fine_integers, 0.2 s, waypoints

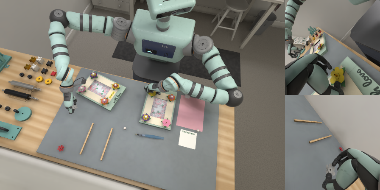R 546 -359 67, 0 0 -100, 98 18 0, 13, tips 14 21 91, 15 55 92, 6 36 55. L 330 24 44, 0 0 -100, 0 100 0, 24, tips 14 -14 91, 13 -63 92, 5 -37 56. Base. Camera 814 55 911, -46 -8 -88, -25 97 4
54591,-35944,6686,20054,24167,-72,1253,1438,2073,9108,1474,5531,9164,568,3641,5541,32969,2442,4450,73,-31403,-11,2366,1351,-1376,9095,1342,-6329,9189,536,-3676,5640,0,0,0

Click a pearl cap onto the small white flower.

53922,-29761,7992,20431,23977,-18,0,1441,2310,8947,1550,5046,8974,566,3643,5531,34171,4749,7018,757,-31383,-29,2900,1268,-1071,9094,1342,-6829,9189,536,-3676,5940,-2,-1,-5
